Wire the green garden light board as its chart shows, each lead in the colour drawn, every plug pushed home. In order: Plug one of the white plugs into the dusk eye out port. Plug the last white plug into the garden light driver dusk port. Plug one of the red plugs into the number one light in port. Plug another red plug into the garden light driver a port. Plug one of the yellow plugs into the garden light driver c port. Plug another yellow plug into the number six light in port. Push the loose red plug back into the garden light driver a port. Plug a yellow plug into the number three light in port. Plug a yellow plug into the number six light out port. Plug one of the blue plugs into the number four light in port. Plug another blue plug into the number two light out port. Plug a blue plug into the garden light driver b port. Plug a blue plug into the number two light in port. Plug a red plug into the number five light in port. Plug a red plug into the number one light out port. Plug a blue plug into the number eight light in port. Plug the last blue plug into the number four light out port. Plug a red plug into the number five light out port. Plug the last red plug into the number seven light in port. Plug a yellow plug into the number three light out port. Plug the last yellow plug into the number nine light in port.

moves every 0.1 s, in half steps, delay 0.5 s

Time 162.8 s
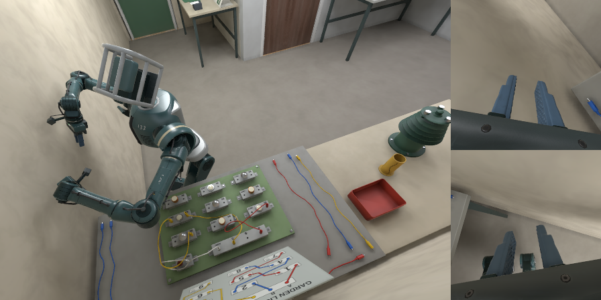C553 R300683407472591469426500567030e287648494 L318694350450575544560566454027e415668309

L502504496502498499500
L513522480509492492500
L528542462518484484500
L538556448526476474500
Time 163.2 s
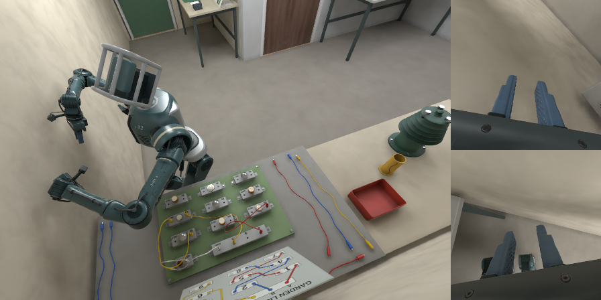C553 R297683412470591470429500571030e288648498 L312694354452575546557566451027e410668309

L541560444534470467500
L541560444538466463500
L541560444539464457500
L540558447538464455500
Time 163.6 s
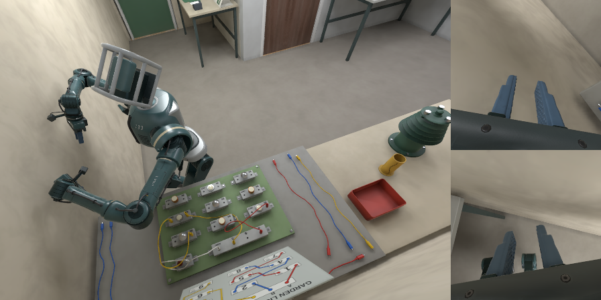C553 R297683412470591470429500571030e288648498 L313695353453575547560566455027e411669308

L538558448535464455500e516512499
L540562447534466453500
L538566448533468454500
L535574455527474460500
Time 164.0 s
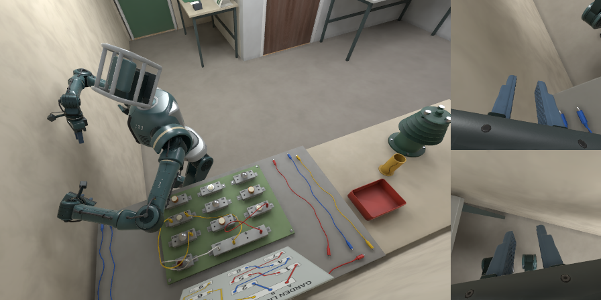C553 R297683412470591470429500571030e288648498 L322707342458573555580558483027e420675307

L528576462521478466500
L517574478512486478500
L506568491504494491500
L500542500
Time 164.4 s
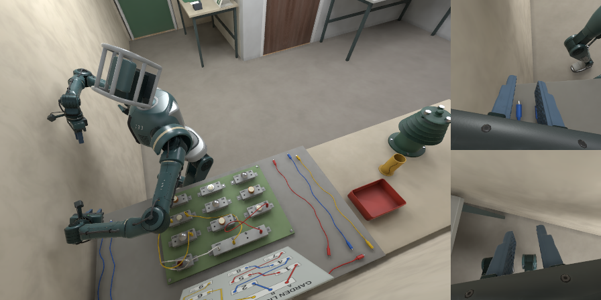C553 R297683412470591470429500571030e288648498 L329718332465570563593533515027e423679307

hold
hold
L500500500
L498502501
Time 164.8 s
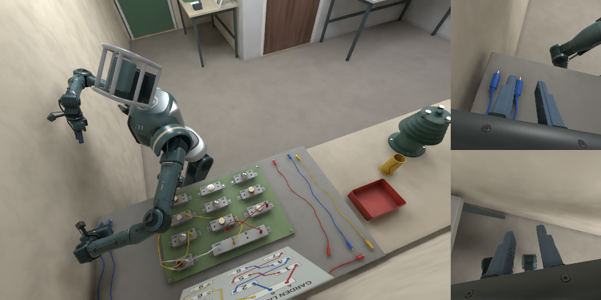C553 R297683412470591470429500571030e288648498 L336735322472565570593501536027e421685308

L486506511500504500500
L476510522502508499500
L480508517
hold
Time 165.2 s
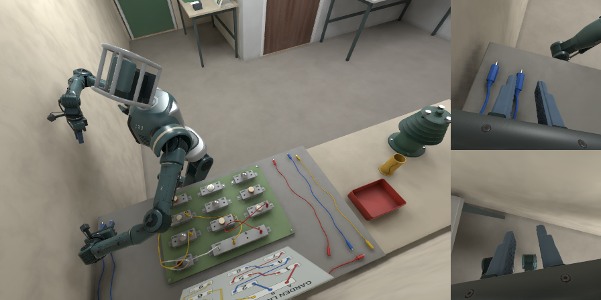C553 R297683412470591470429500571030e288648498 L336741322472566570593500536027e421687309

hold
L501500502
hold
hold
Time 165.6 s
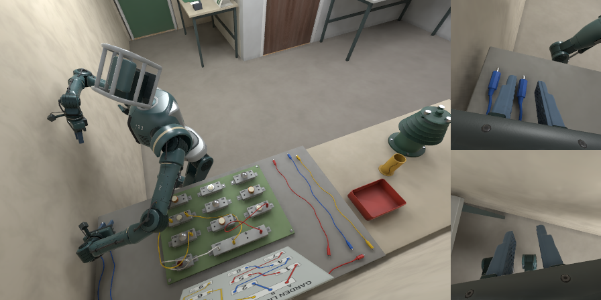C553 R297683412470591470429500571030e288648498 L333742325475565572594500533027e417688310

L501506497500498500500
L501514497500494500500
L502524499e503502501
L500526500
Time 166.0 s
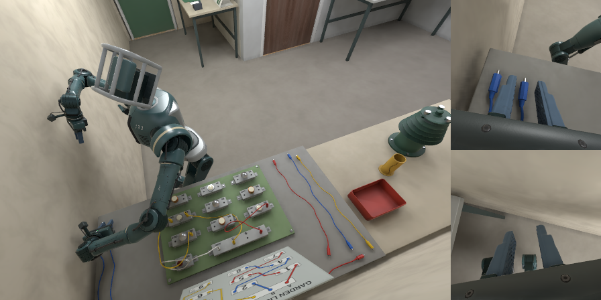C553 R297683412470591470429500571030e288648498 L332742325475565571594500533027e416689310

L499522498
L500518500
L500510500
hold
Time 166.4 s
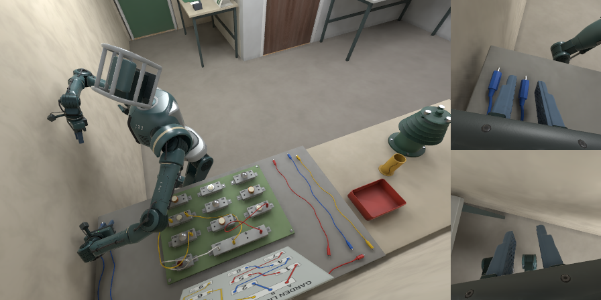C553 R297683412470591470429500571030e288648498 L333743325474565571594500535027e416689310

hold
L500506500499500498473
hold
hold
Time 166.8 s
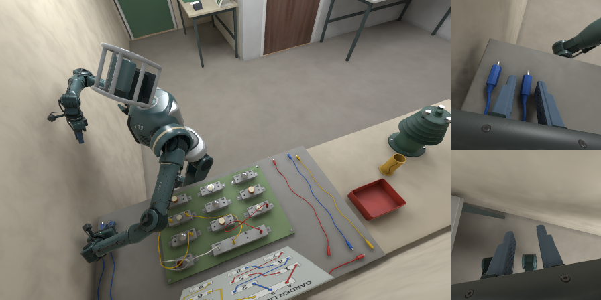C553 R297683412470591470429500571030e288648498 L333748325473565571593500536027e416690311

hold
hold
hold
L503498501498500501500
L503466501497502502500
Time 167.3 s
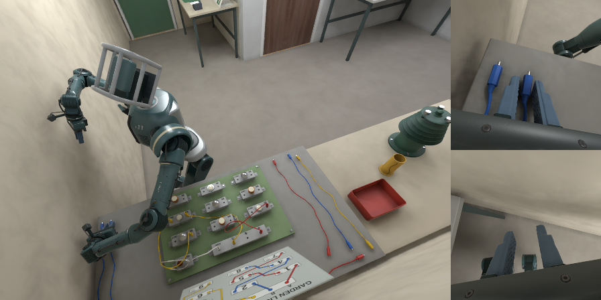C553 R297683412470591470429500571030e288648498 L332748325473565571593500536015e415690311

L499428503492504510500
L495410510476514526500
L494418520462522542500
L493432530453530550500e549464488
L492444536449532550500e544466492
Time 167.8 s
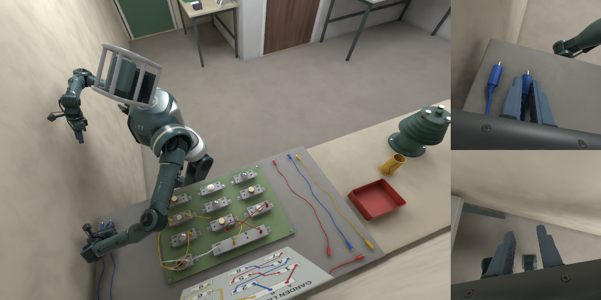C553 R297684412470591470429500571030e288648498 L333748325473566570593500536012e416690310

L491454539447534547500e532470494
L491458539444536542500
L491460539441536538500
L489462540439538535500
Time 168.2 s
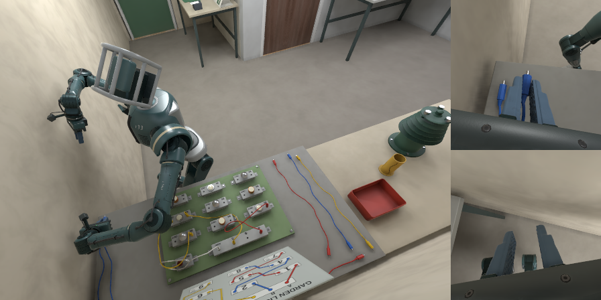C553 R297683412470591470429500571030e288648498 L332734326469570564595516528012e423683308

L490466541436538530500
L490464541434538527500
L492462540434538522500
L492460540432536519500e455464504
